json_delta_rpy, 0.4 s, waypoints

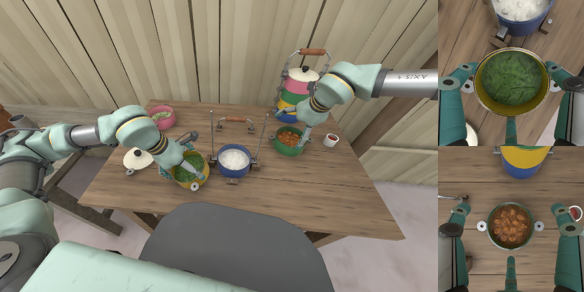R 605 -176 117, 43 4 -90, -36 -91 -21, 142, tips 0 -82 147, 71 41 147, -71 41 147. L 380 184 60, 25 -29 -92, -48 -87 15, 117, tips 0 69 147, 57 -33 147, -57 -33 147. Base. Head 12 48. Camera 102 17 510, 65 14 -75, 21 -98 0

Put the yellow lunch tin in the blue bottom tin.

{"right": {"position": {"x": 0.0, "y": -0.2, "z": 0.0}, "rotation": {"roll": -0.1, "pitch": -0.4, "yaw": -0.3}, "thumb": {"thumb_x": 0.0, "thumb_y": 0.1, "thumb_z": 0.0}, "index": {"index_x": -0.1, "index_y": 0.0, "index_z": 0.0}}, "left": {"position": {"x": -4.1, "y": 5.0, "z": 46.4}, "rotation": {"roll": 0.0, "pitch": -0.1, "yaw": 0.0}, "grip": 0.72, "thumb": {"thumb_x": 0.0, "thumb_y": -29.8, "thumb_z": 0.7}, "index": {"index_x": -40.0, "index_y": 22.6, "index_z": -4.4}, "middle": {"middle_x": 39.9, "middle_y": 22.4, "middle_z": -4.4}}, "base": {"forward": 0.0, "left": 0.3, "turn_left": 0.0}, "head": {"pan": -0.8, "tilt": 0.0}}
